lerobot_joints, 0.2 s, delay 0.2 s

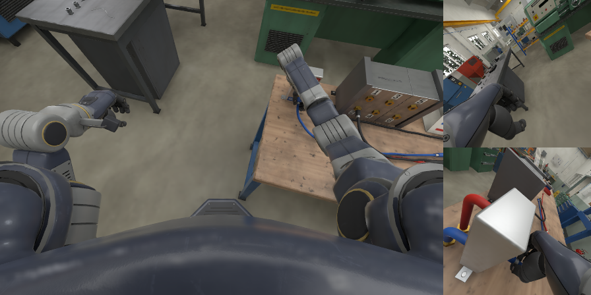R joints 20 56 -50 45 6 -106 114, 576 -342 924, 0 1 -100, -28 -96 0, 10, tips 14 36 124, 21 62 126, 4 59 125, -13 60 122, -28 58 109. L joints 98 34 -72 137 42 -88 7, 385 298 1097, 20 -1 -98, -98 0 -20, 25, tips 15 -27 124, 21 -67 125, 5 -67 125, -12 -68 121, -27 -70 109. Torso joints 683. Base. Head 0 66. Camera 93 0 1521, 41 0 -91, 0 -100 0
{"right_j1.pos": 20.2, "right_j2.pos": 55.8, "right_j3.pos": -50.0, "right_j4.pos": 44.9, "right_j5.pos": 6.3, "right_j6.pos": -105.7, "right_j7.pos": 114.4, "right_grip.pos": 10, "right_thumb_x.pos": 13.7, "right_thumb_y.pos": 35.6, "right_thumb_z.pos": 123.9, "right_index_x.pos": 20.9, "right_index_y.pos": 61.8, "right_index_z.pos": 125.9, "right_middle_x.pos": 4.2, "right_middle_y.pos": 59.4, "right_middle_z.pos": 125.3, "right_ring_x.pos": -12.6, "right_ring_y.pos": 60.0, "right_ring_z.pos": 121.9, "right_little_x.pos": -28.4, "right_little_y.pos": 58.4, "right_little_z.pos": 109.3, "left_j1.pos": 98.2, "left_j2.pos": 33.6, "left_j3.pos": -71.7, "left_j4.pos": 136.8, "left_j5.pos": 42.1, "left_j6.pos": -88.1, "left_j7.pos": 7.4, "left_grip.pos": 27, "left_thumb_x.pos": 14.7, "left_thumb_y.pos": -26.7, "left_thumb_z.pos": 124.1, "left_index_x.pos": 21.0, "left_index_y.pos": -67.4, "left_index_z.pos": 125.4, "left_middle_x.pos": 4.6, "left_middle_y.pos": -66.9, "left_middle_z.pos": 125.0, "left_ring_x.pos": -12.3, "left_ring_y.pos": -67.9, "left_ring_z.pos": 121.3, "left_little_x.pos": -27.3, "left_little_y.pos": -69.7, "left_little_z.pos": 108.8, "t1.pos": 683.2, "forward.pos": 0.0, "left.pos": 0.0, "turn_left.pos": 0.0, "pan.pos": 0.0, "tilt.pos": 65.9}

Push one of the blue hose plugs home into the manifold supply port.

{"right_j1.pos": 19.9, "right_j2.pos": 56.0, "right_j3.pos": -49.9, "right_j4.pos": 44.4, "right_j5.pos": 6.4, "right_j6.pos": -105.5, "right_j7.pos": 114.4, "right_grip.pos": 29, "right_thumb_x.pos": 15.6, "right_thumb_y.pos": 25.6, "right_thumb_z.pos": 123.9, "right_index_x.pos": 20.9, "right_index_y.pos": 67.8, "right_index_z.pos": 124.9, "right_middle_x.pos": 4.3, "right_middle_y.pos": 67.2, "right_middle_z.pos": 125.0, "right_ring_x.pos": -12.6, "right_ring_y.pos": 69.0, "right_ring_z.pos": 121.9, "right_little_x.pos": -27.9, "right_little_y.pos": 69.8, "right_little_z.pos": 109.3, "left_j1.pos": 98.2, "left_j2.pos": 33.6, "left_j3.pos": -71.7, "left_j4.pos": 136.8, "left_j5.pos": 42.1, "left_j6.pos": -88.1, "left_j7.pos": 7.4, "left_grip.pos": 27, "left_thumb_x.pos": 14.7, "left_thumb_y.pos": -26.6, "left_thumb_z.pos": 124.2, "left_index_x.pos": 20.9, "left_index_y.pos": -67.5, "left_index_z.pos": 125.4, "left_middle_x.pos": 4.6, "left_middle_y.pos": -66.9, "left_middle_z.pos": 125.0, "left_ring_x.pos": -12.8, "left_ring_y.pos": -67.5, "left_ring_z.pos": 121.4, "left_little_x.pos": -27.1, "left_little_y.pos": -69.0, "left_little_z.pos": 109.6, "t1.pos": 683.2, "forward.pos": -0.1, "left.pos": 0.1, "turn_left.pos": 0.0, "pan.pos": 0.0, "tilt.pos": 65.8}
